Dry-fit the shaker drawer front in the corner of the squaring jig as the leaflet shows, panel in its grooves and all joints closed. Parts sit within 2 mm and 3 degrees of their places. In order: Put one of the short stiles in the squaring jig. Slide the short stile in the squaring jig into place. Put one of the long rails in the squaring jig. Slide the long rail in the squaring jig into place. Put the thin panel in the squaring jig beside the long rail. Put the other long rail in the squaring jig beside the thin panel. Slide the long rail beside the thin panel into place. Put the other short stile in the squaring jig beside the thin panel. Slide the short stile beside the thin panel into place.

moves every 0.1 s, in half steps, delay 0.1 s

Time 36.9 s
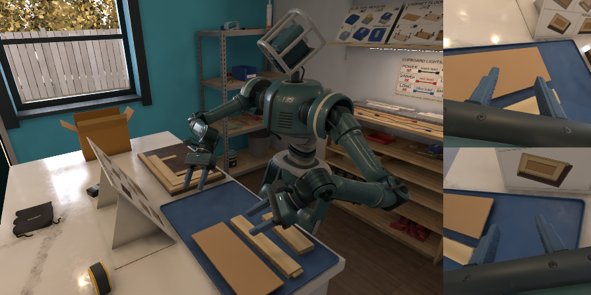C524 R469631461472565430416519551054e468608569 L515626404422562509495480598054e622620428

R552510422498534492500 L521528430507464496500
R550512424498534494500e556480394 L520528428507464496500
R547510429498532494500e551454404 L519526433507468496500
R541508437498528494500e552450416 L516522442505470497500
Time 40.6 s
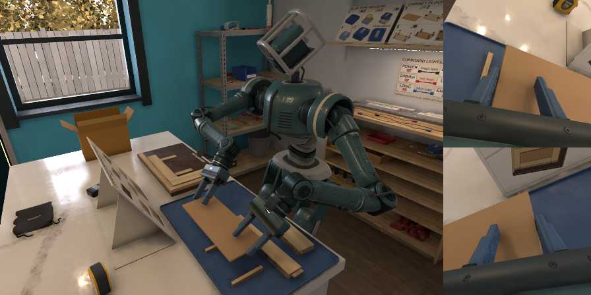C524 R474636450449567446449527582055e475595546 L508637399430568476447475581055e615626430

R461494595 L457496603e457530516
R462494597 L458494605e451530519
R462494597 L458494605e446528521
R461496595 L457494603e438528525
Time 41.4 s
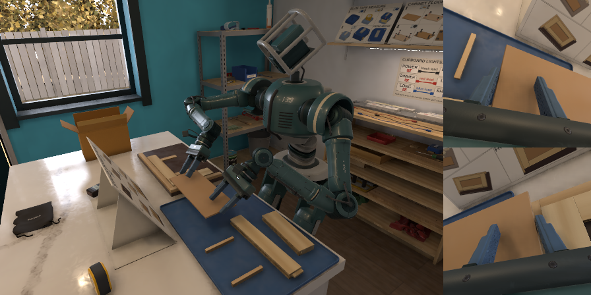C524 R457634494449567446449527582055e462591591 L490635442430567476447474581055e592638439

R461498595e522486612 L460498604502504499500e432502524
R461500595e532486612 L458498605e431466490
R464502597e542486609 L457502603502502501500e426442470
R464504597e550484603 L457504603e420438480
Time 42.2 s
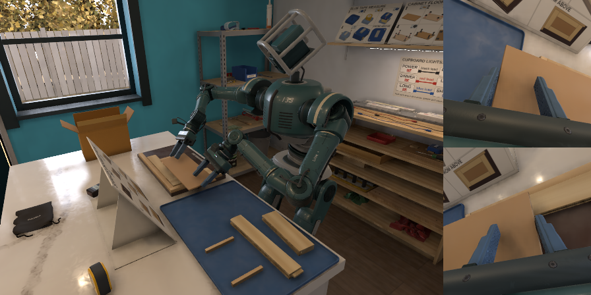C524 R441635534449567446450528582055e478585637 L473636482430567476448475581055e558625442

R463502595 L460502604e425468559
R461502595 L460502604e425458561
R463504595 L460502604e427442561
R463502595 L460502604e431434568
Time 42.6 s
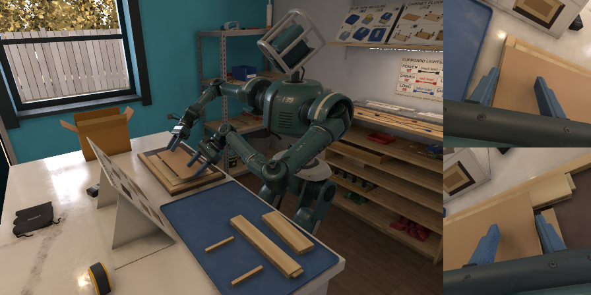C524 R431636558449567446449527582055e492582650 L463637506430567476448475581055e541617454

R464502590 L462502599e440432570
R468502581 L466502590e451436571
R476502558 L474502567504502499500e466446557
R487500535 L483500544e481462536
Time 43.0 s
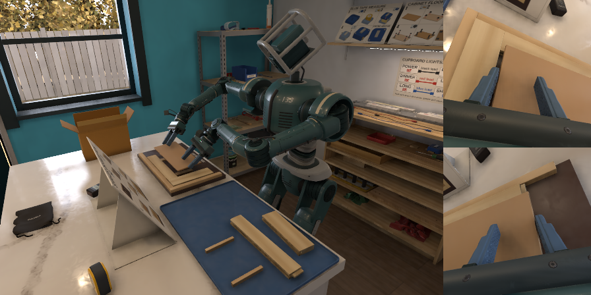C524 R423636578449567446449528582055e503580657 L455638525430567476448475581055e528602469

R495500514 L492498523e491482519
hold
hold
hold
R503510495 L497510503
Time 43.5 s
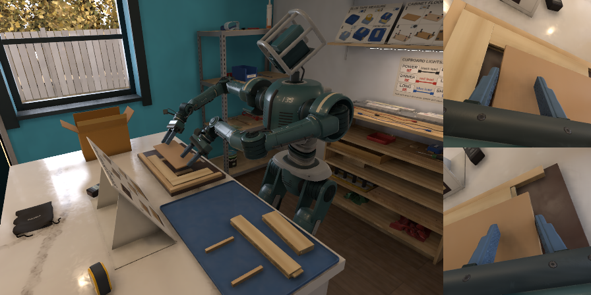C524 R422636581449567446449527582055e504580657 L454638529430568477448474581055e526597474

R503524495 L497522503
R502532493 L497528503
R502532493 L497526503
R502526493 L499522502
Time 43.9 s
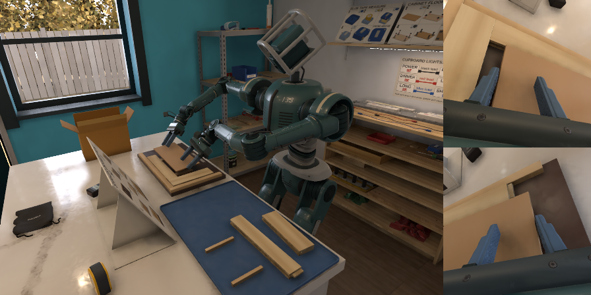C524 R421641581448567446450527582055e503580657 L453642528430568477448474581055e526599475

R502520493 L499516504
R503514495 L499512504
R503512495 L499510504
R500508492 L496506501
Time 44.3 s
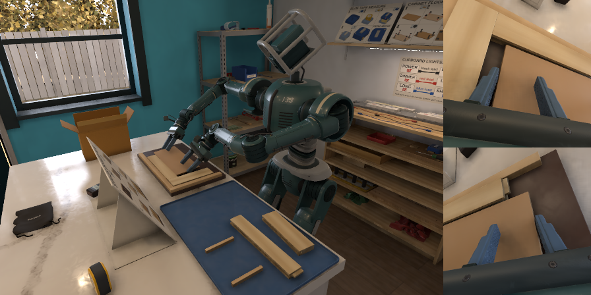C524 R421645581448567446450527582055e501580656 L453646528430568477448474581055e526601475

R495502489 L491502498
R495500489 L489500497
R495498489 L489500499
R495498489 L491500498
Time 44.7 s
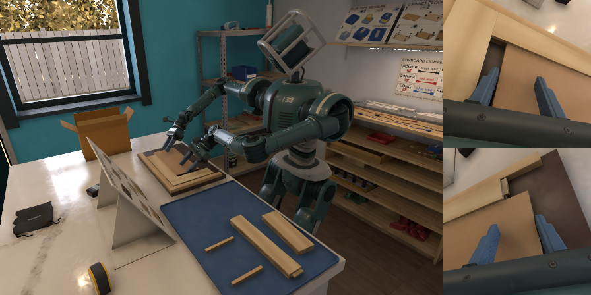C524 R420647580448567446450527582055e500581655 L452647527430568477448474581055e526601475

R495498489 L491498498
R495498489 L489498499
R495498489 L489498499
R497498490
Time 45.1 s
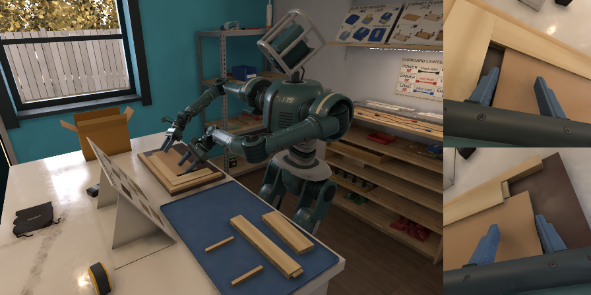C524 R418646579449567446450527582055e498581654 L450647526430568477448474581055e526601475

hold
hold
R503498495 L499498502
R503496497 L501496504
R502498501 L502496501
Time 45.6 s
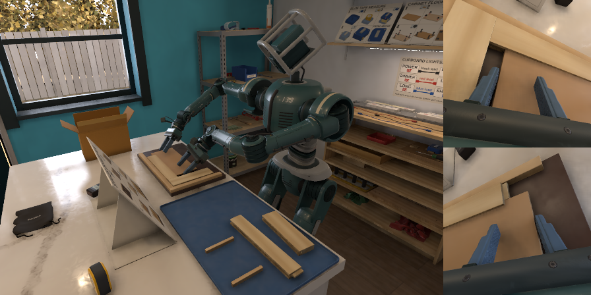C524 R418646579449567446450527582055e498581654 L450647526430568477448474581055e526601475

R501498502 L502498499
L501500496
R500498500 L503498495
L503488495
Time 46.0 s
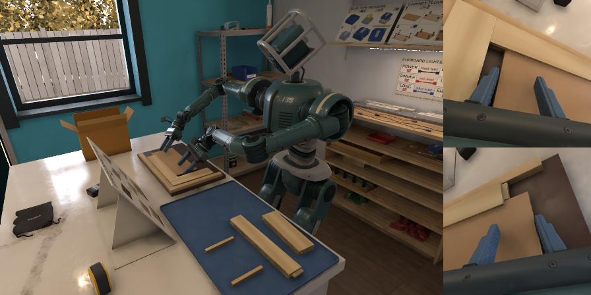C524 R418646579449567446449528582054e498581654 L450647526430568478449474582054e527601474

L501474498
R505500495 L502456499498500499500
R509500487 L505442497493500498500
R511500480 L514440490485500492500
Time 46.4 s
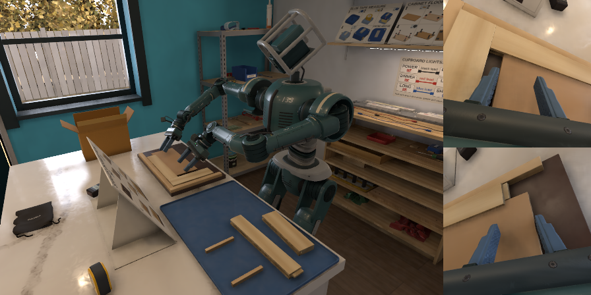C524 R418646579449567446449528582054e498581654 L450641525430568477448474582054e526599473

R513500478 L520450482477500485500
R513500480 L521462480477500485500
R510500483 L522474482477500485500
R508500485 L517482487482500488500
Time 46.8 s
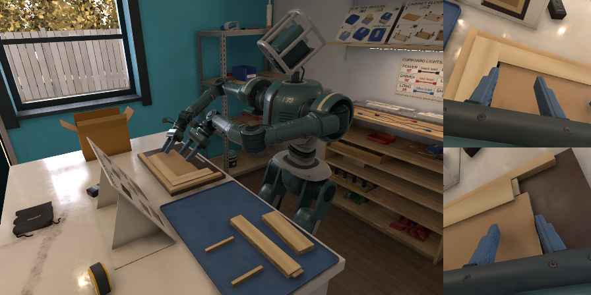C524 R421646574449567446449528582054e497581654 L454630522436570468447490584054e524590473

R506500490 L510490491490500494500
L503496495495500497500
R501500498
R502500499
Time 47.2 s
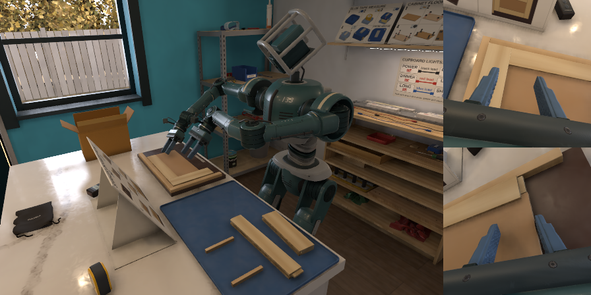C524 R422646572449567446449528581054e497581653 L457627520440570461447501585054e524587474

hold
hold
R497496505 L508500490500504500507
R494486510 L516500475502510499500
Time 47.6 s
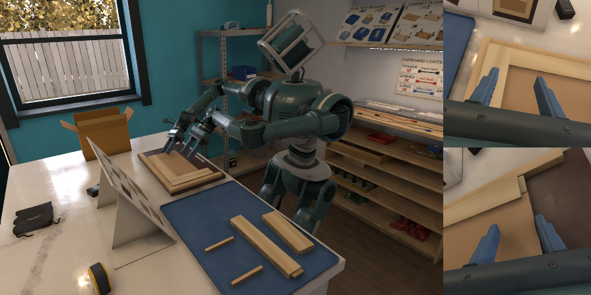C524 R422646572449567445449528581054e497581653 L457627520440570461447502585054e524587474

R495464505 L529502453503518497500
R498442501 L541504435503526495500
R500428500 L548504423503532495500
R500426500 L554504417502536493500e573492379
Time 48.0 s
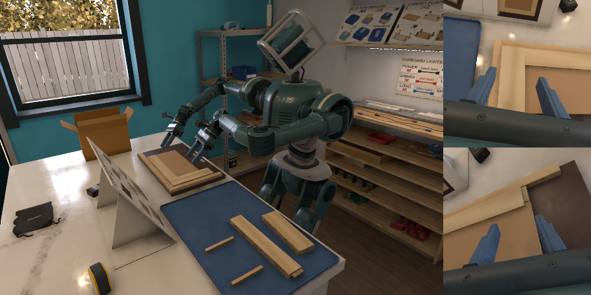C524 R421638573449567445449528581054e499580655 L463628511437572471459501591061e529588459

R500442500 L556504415502536491500e587488384
R500466500 L554504415502536493500e598488395
R498486501 L554506415500536494500
L556506415500536492500
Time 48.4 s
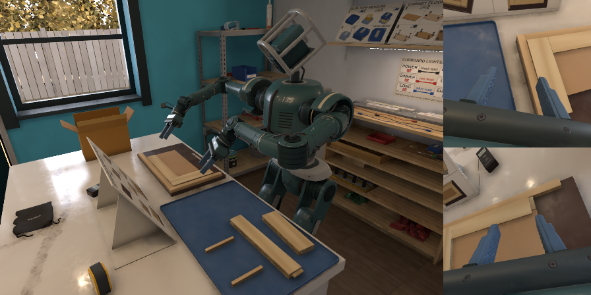C524 R422626573449567445449528581054e501580656 L477629490435576492489501599061e548586433

L556506415500536492500
L556504415500536494500
R500500500 L554504415499536498500
L554506415499536502500e623492473
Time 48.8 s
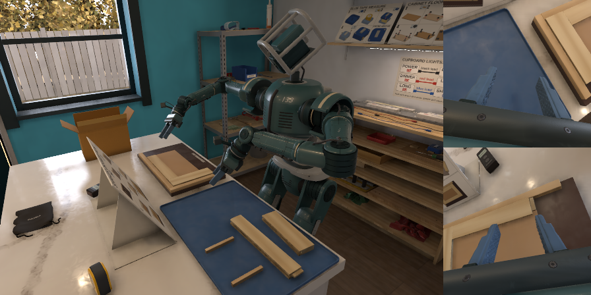C524 R421626573449567445449528581054e501580656 L489630471440579510517501599061e575584417

Re500504500 L554510415502536506500e621492486
R500500500 L554510415503536510500
L554508415503536510500
L554508417503536510500
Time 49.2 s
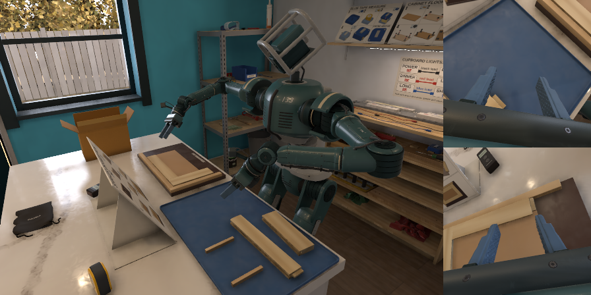C524 R421625573449566445449528581054e501580656 L502632452441576527542501591061e602583413

L552510418505536511500
L552510418506536509500
L555510419506536509500
L554508421507536511500
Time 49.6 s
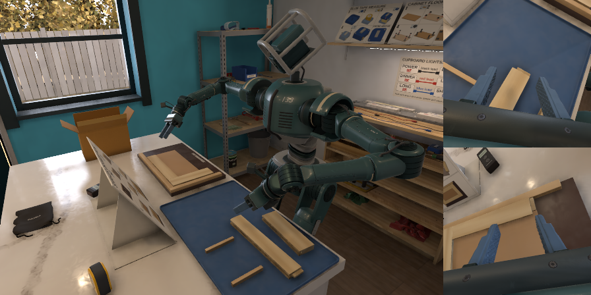C524 R421625573449566445449528581054e502580656 L512634436444571544562501578061e617585415

L550508424506534509500
L546508432506532507500
L533506452505524505500
L519504472503514503500
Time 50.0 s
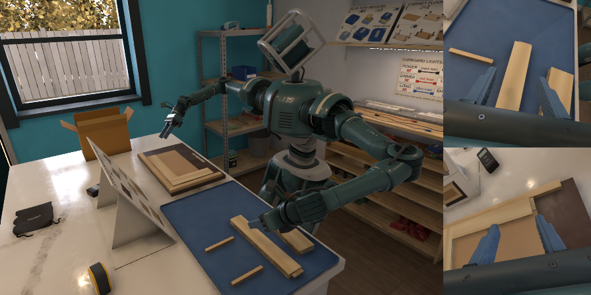C524 R421625573449567445449528581054e502580656 L525636417454564562581501559061e617587416

L509502487
hold
hold
hold
L499512502501502498500
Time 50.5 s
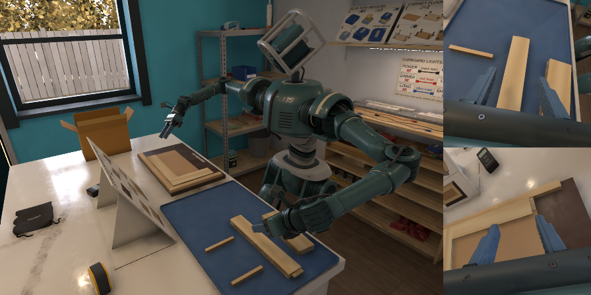C524 R421626573449567445449528581054e501580656 L527636415456563564583502555061e616588415

L495526505
L494544508499502498500e485506498
L494556508499500496500
L495550505
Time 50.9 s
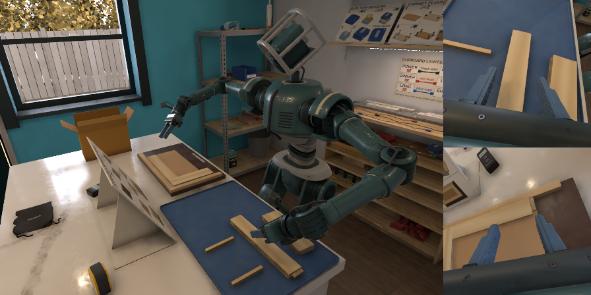C524 R421625573449567445449528581054e501580656 L526643416458563565584500554061e613589415

L497542505
L499532502
L500524500
L500514500500502500500
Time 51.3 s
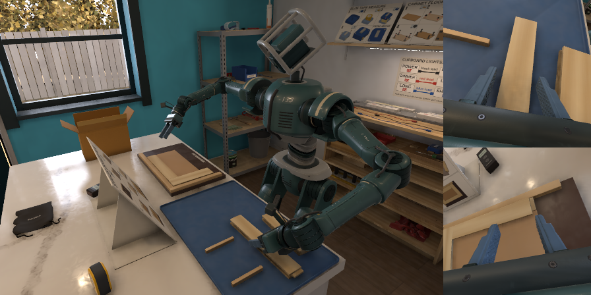C524 R421626573449567445449528581054e501580656 L525652417459564565584499554061e611592415

hold
hold
L502500499500500500460
L502500499500500500460
L500500500500500500460
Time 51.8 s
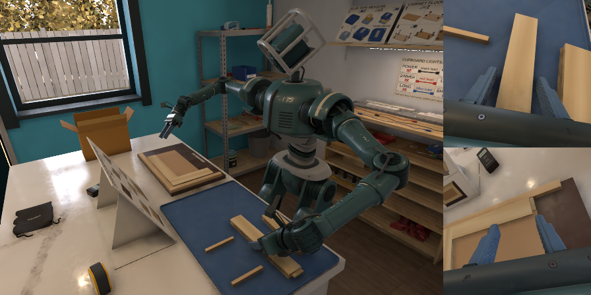C524 R421626573449567445449528581054e501580656 L525653417459563566585499553061e610593415

L500500500500500500460
L500500500500500500490
L500500500500500500490
L500500500500500500490
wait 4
L500484500
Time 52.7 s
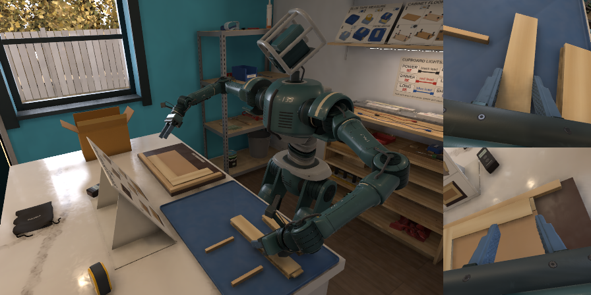C524 R421625573449567445449528581054e501580656 L525653417459563566585499553044e610593415

L498466501
L494442510
L490428523500500500500
L475444554
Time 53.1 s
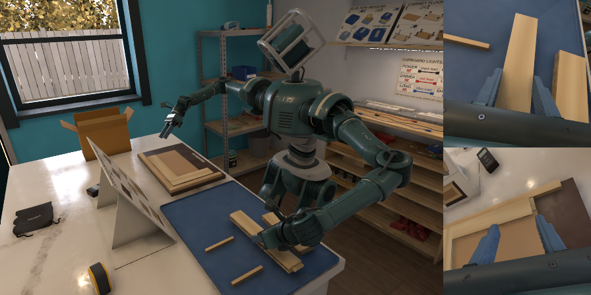C524 R421625573449567445449528581054e501580656 L525646418459564565584499554044e612591415

L463470585
L456484599e487496497
L456488599e476498496
L456488599e470498496
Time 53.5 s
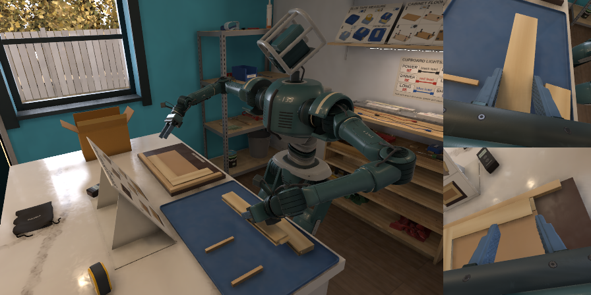C524 R421626573449567445449528581054e501580656 L519638431459564565584499554044e612589415

L456488599
L456488599
L456490599
L456490599
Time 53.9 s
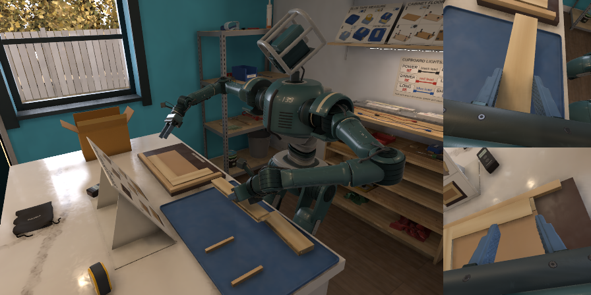C524 R421625573449567445449528581054e501580656 L507635456459564565584499554044e604589414

L456488599
L456488599e427488505
L458490598502502499500
L458492598
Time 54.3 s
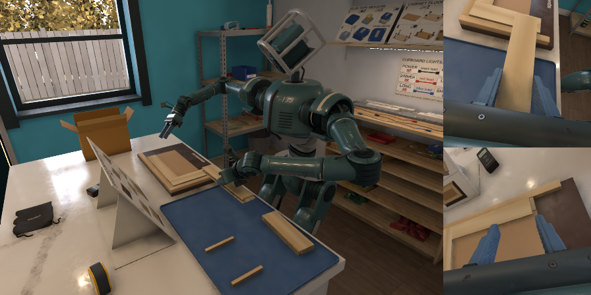C524 R421626573449567445449528581054e501580656 L497633478459564565584499554044e589588414

L456496597
L456500597
L456504599
L456506599
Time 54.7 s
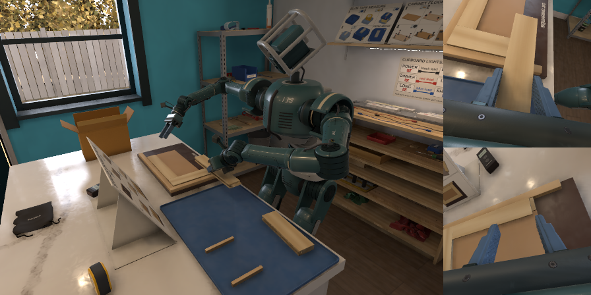C524 R421625573449567445449528581054e502580656 L487632500460564566585499553044e569586420

L456506597e411478555
L456506599e414482564
L456506597e421488569
L456506597
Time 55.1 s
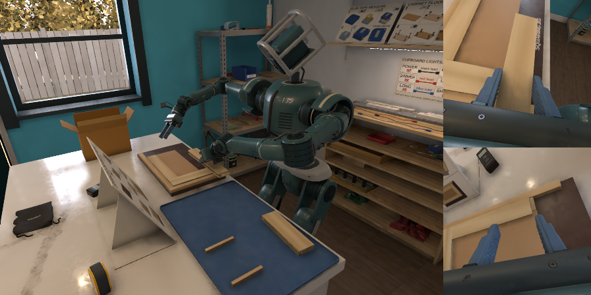C524 R421625573449567445449528581054e501580656 L477634522460564566585499553044e549583432

L454506597
L454504597
L456506597
L456506590
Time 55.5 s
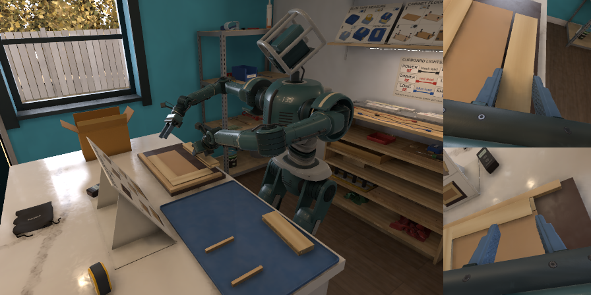C524 R421626573449567445449528581054e501580656 L467635545460564566585499553044e533583450

L460506581500500500500
L470504560
L480502534
L489500513
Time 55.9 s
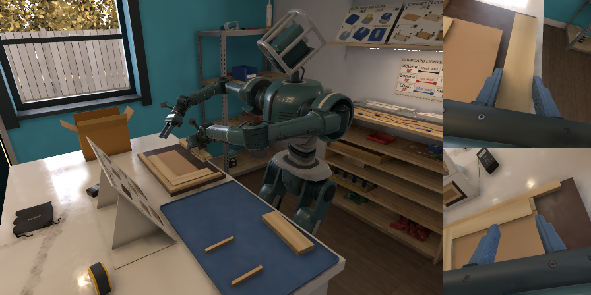C524 R421626573449567445449528581054e501580656 L459636563460564566585499552044e526586468

hold
hold
hold
hold
L499512498
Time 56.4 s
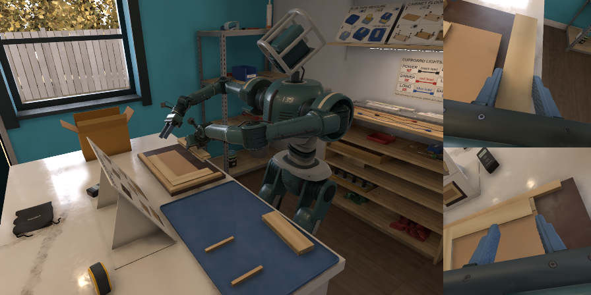C524 R421625573449567445449528581054e501580656 L458636565460564566585499553044e525587470

L499528496500498500500
L497540497499498502500
L497546495499498502500
L497536497
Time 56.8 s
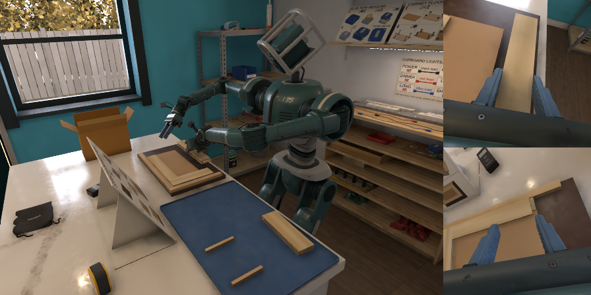C524 R421626573449567445449528581054e501580656 L458642564459564565585500553044e525589470

L499524498
L499516498
L502514499
L503508495
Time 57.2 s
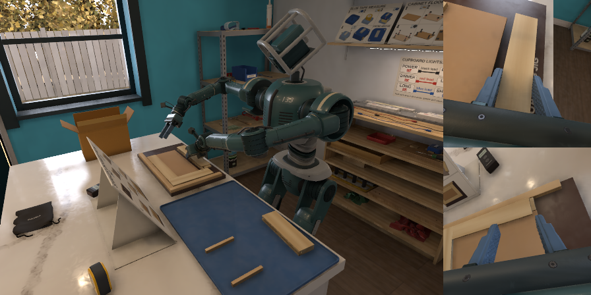C524 R421625573449567445449528581054e501580656 L457648563458564565584501554044e525593471

L506502490
L507502488
L509502487
L509502487
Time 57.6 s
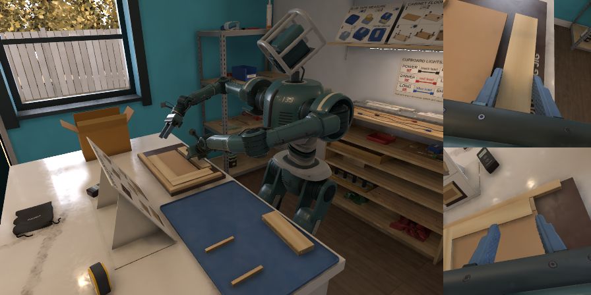C524 R421625573449567445449528581054e501580656 L458649562458564565584501554044e526593469

L507502488
hold
hold
hold
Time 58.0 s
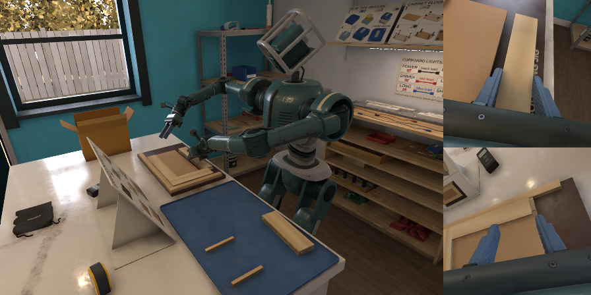C524 R421626574449567445449528581054e501580656 L460649560458564565585501553044e527593467

L501500496
L499500496500498500510
L499500496500498500508
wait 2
L501500502498500501500
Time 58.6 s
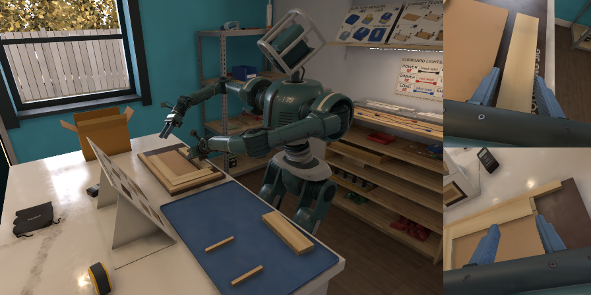C524 R421625573449567445449528581054e501580656 L460649560458564565584501554052e527593467

L501498502497500503500e495484505
L501498502496500507500
L502496501492500515500
L504496501486500518500
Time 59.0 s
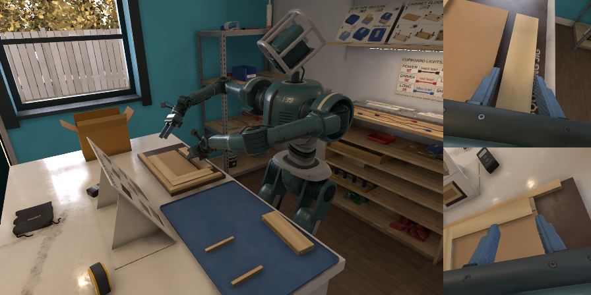C524 R421626573449567445449528581054e501580656 L460649560457564564584503554052e526590468

L500496500487500520500
L498496499490500517509
L490496492494500510500
L482498486497500505500
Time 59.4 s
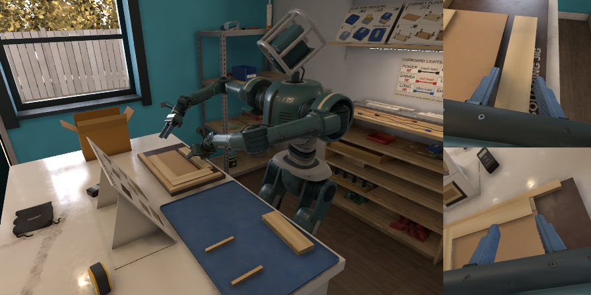C524 R421625573449566445449528581054e502580656 L460648560448563558583519553053e526590467

L482500486
L482500486e499480502
L484498488
L491500490
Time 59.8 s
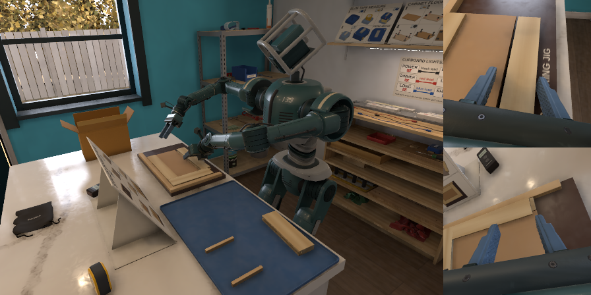C524 R421625573449567445449528581054e501580656 L456648557446562557582523552061e526587468

L497500495
L497500497
hold
hold
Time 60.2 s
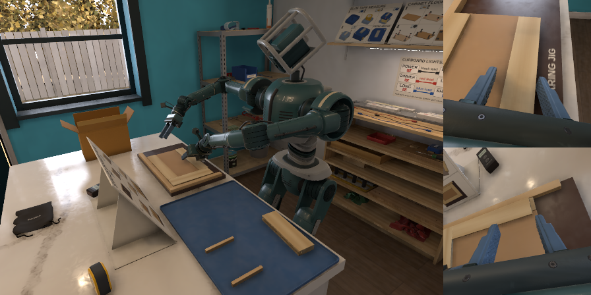C524 R421626573449567445449528581054e501579656 L455647556446562557582523552061e526586468

L498500499
L495500497
L495500497
L497500497
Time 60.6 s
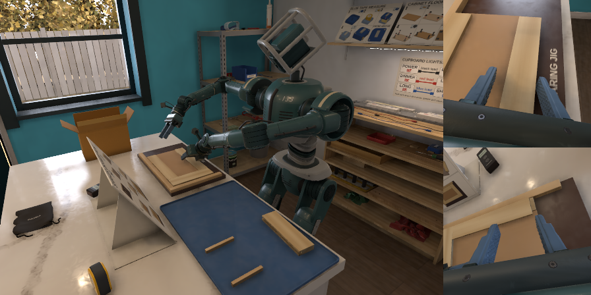C524 R421625573449567445449528581054e501579656 L454647555446562557582523552061e526586468

L498500499
hold
hold
L505494503
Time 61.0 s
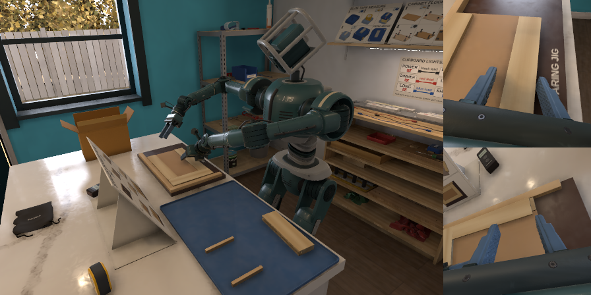C524 R421625573449567445449528581054e501579656 L454647555446562557582523552061e526585468

L510484506
L507460504
L505438497500500500507
L520436474504502499500e513448463
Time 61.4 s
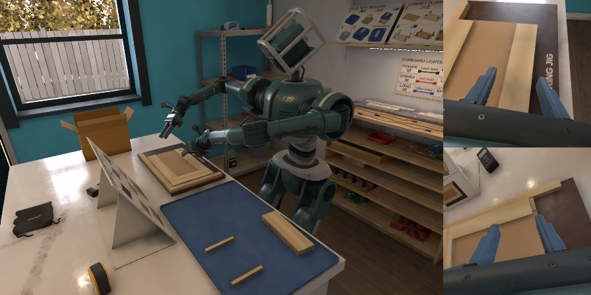C524 R421626573449567445449528581054e501579656 L455643556446562557582523553061e526583467

L537448446505502497500
L549468427507502496500
L557488420509504495500
L559498418509504494500e555480419
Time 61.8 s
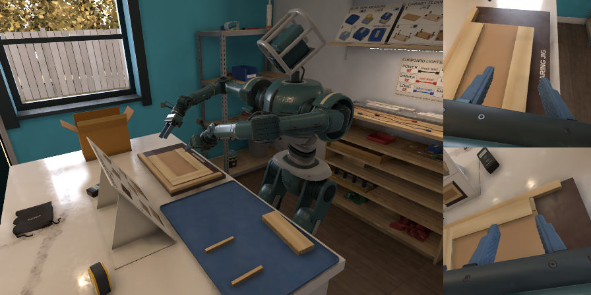C524 R421625573449566445449528581054e501580656 L464631543448561560583519552068e531574454

L558500416507504494500e558470429
L560500416507502496500e563470433
L562500415509502495500e574490428
L560500416509502494500
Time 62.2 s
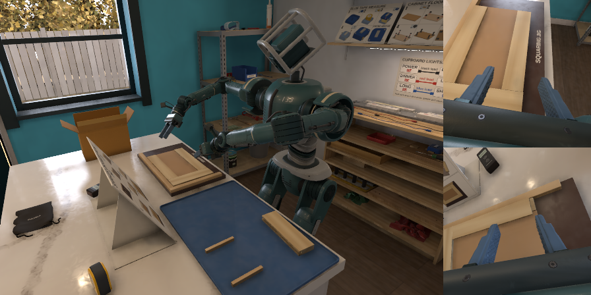C524 R421625573449566445449528581054e501580656 L477631524451559565585513552068e545569437

L558500416509504494500
L560502416509504495500
L562502413507502496500
L560502414507502494500
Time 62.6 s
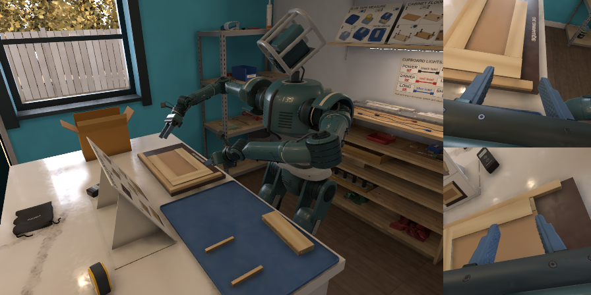C524 R421626573449567445449528581054e501580656 L490631506455556569586506551068e566579421

L560502416505504495500
L560506416503504495500
L560508416500502494500e592508490
L560510414497502495500e588496495
